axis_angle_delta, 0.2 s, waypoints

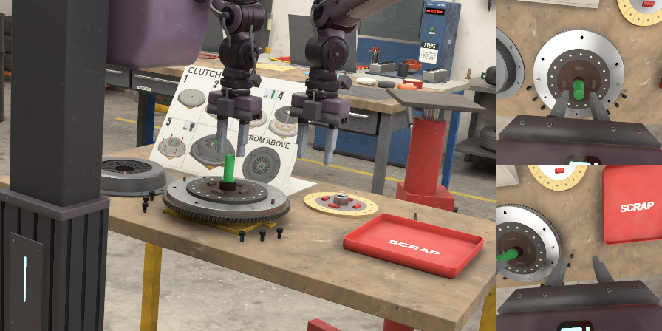R 335 -269 974, 0 0 -100, 0 -100 0, 50. L 333 -69 947, 0 0 -100, 0 -100 0, 40. Base. Camera -941 -891 1296, 83 50 -24, 54 -84 9

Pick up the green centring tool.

right position: -0.1 0.0 0.0
left position: -0.1 0.1 -2.5; rotation: -0.42 -0.27 0.87 0.3
base: 0.0 0.0 0.0
